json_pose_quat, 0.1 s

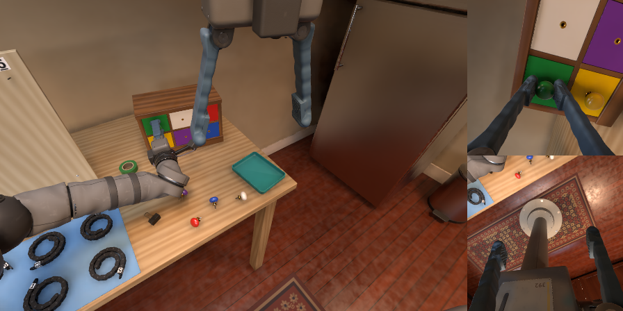R 327 -94 1255, 0 0 -100, 5 -100 0, 124. L 765 99 950, 99 15 0, 2 -9 -100, 24. Camera 100 -18 1430, 70 -16 -70, -22 -98 0
{"right": {"position": [0.327, -0.094, 1.255], "rotation": [0.000, 1.000, 0.024, 0.000], "gripper": 0.124}, "left": {"position": [0.765, 0.099, 0.950], "rotation": [0.515, -0.558, 0.434, -0.485], "gripper": 0.024}}

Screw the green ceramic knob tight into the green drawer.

{"left": {"position": [0.767, 0.099, 0.949], "rotation": [0.633, -0.412, 0.571, -0.323], "gripper": 0.018}}
